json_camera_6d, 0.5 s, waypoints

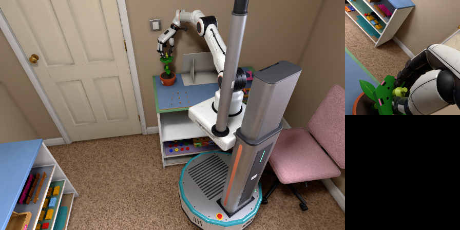R -44 -467 1640, 4 75 66, -92 28 -27, 18, tips 21 47 177, 34 86 178, 9 86 178, -14 57 88, -30 57 79. Base. Camera 1766, -4 -74 -67
{"arm": {"position": [-0.044, -0.467, 1.640], "rotation": [0.389, 0.600, -0.699, -0.921, 0.282, -0.270], "gripper": 0.018, "thumb": [0.021, 0.047, 0.177], "index": [0.034, 0.086, 0.178], "middle": [0.009, 0.086, 0.178], "ring": [-0.014, 0.057, 0.088], "little": [-0.030, 0.057, 0.079]}, "base": [0.000, 0.000, 0.000]}

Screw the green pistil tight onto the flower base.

{"arm": {"position": [-0.045, -0.467, 1.639], "rotation": [-0.256, 0.648, -0.717, -0.966, -0.144, 0.215], "gripper": 0.002, "thumb": [0.024, 0.067, 0.171], "index": [0.032, 0.076, 0.175], "middle": [0.008, 0.078, 0.175], "ring": [-0.014, 0.058, 0.081], "little": [-0.030, 0.059, 0.073]}, "base": [0.000, 0.000, 0.000]}
